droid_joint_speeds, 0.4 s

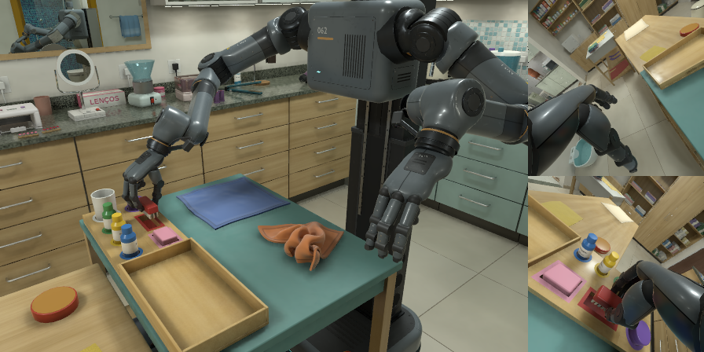R joints 46 51 -69 93 29 -53 69, 647 -174 79, 0 0 -100, 100 0 0, 23, tips 17 24 123, 25 63 125, 6 63 125, -13 42 57. L joints -20 53 15 128 44 -71 25, 459 436 204, 1 -1 -100, -99 -12 0, 96, tips 17 13 122, 29 -106 123, 6 -107 125, -18 -107 121. Torso joints 729. Base. Camera 969 755 544, -56 -73 -39, -79 61 -2

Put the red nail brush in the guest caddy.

[-0.01, -0.04, 0.00, -0.05, -0.04, 0.00, 0.04, 0.92, 0.000, 0.000, 0.000, 0.000, 0.000, 0.000, 0.000, 0.000, 0.000, 0.000, 0.000, 0.000, 0.00, 0.00, 0.00, 0.00, 0.00, 0.00, 0.00, 0.00, 0.000, 0.000, 0.000, 0.000, 0.000, 0.000, 0.000, 0.000, 0.000, 0.000, 0.000, 0.000, 0.000, 0.000, 0.000, 0.000]
